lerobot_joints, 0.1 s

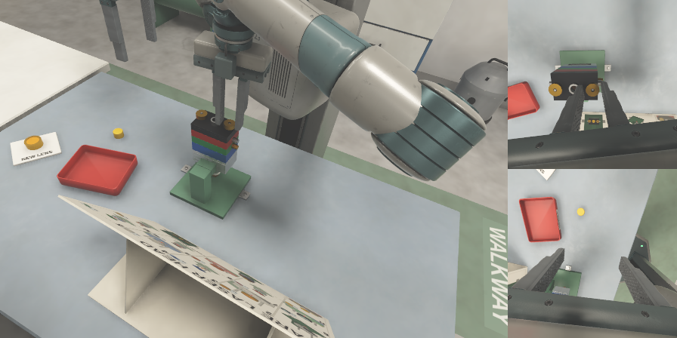R joints 160 30 -132 118 -36 74 126, 425 -163 1119, 0 0 -100, -94 -35 0, 100. L joints 115 35 -77 124 -58 100 -62, 411 128 1070, 0 0 -100, -41 91 0, 31. Torso joints 578. Camera 791 497 1495, -54 -41 -73, -68 73 9
{"right_j1.pos": 159.8, "right_j2.pos": 29.7, "right_j3.pos": -131.8, "right_j4.pos": 117.7, "right_j5.pos": -36.1, "right_j6.pos": 73.7, "right_j7.pos": 126.3, "right_grip.pos": 78, "left_j1.pos": 114.8, "left_j2.pos": 35.0, "left_j3.pos": -77.1, "left_j4.pos": 123.8, "left_j5.pos": -57.8, "left_j6.pos": 99.7, "left_j7.pos": -61.6, "left_grip.pos": 24, "t1.pos": 578.1}

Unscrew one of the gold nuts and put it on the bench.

{"right_j1.pos": 159.8, "right_j2.pos": 29.7, "right_j3.pos": -131.8, "right_j4.pos": 117.6, "right_j5.pos": -36.1, "right_j6.pos": 73.7, "right_j7.pos": 126.3, "right_grip.pos": 78, "left_j1.pos": 109.5, "left_j2.pos": 33.8, "left_j3.pos": -70.6, "left_j4.pos": 123.7, "left_j5.pos": -58.7, "left_j6.pos": 104.4, "left_j7.pos": -94.2, "left_grip.pos": 24, "t1.pos": 578.0}
